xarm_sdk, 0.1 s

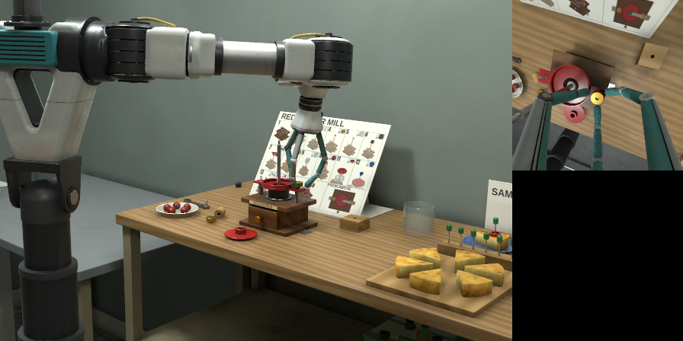R 534 -440 136, 7 14 -99, -63 -76 -15, 35, tips 0 -24 200, 21 12 200, -20 12 199. Base. Camera -1251 -803 566, 94 25 -21, 26 -96 1
arm.set_servo_cartesian([534.4, -439.8, 136.3, -171.3, 2.0, -39.5])
arm.set_gripper_position(169)
arm.move_thumb(0.0, -24.0, 199.8)
arm.move_index(20.9, 11.6, 199.5)
arm.move_middle(-20.2, 11.6, 199.4)
base.move(0.0, 0.0, 0.0)

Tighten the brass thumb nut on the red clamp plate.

arm.set_servo_cartesian([534.3, -440.3, 134.8, -171.2, 1.3, -33.5])
arm.set_gripper_position(167)
arm.move_thumb(0.0, -23.9, 199.9)
arm.move_index(20.8, 11.7, 199.8)
arm.move_middle(-19.7, 12.0, 199.5)
base.move(-0.1, -0.1, 0.0)
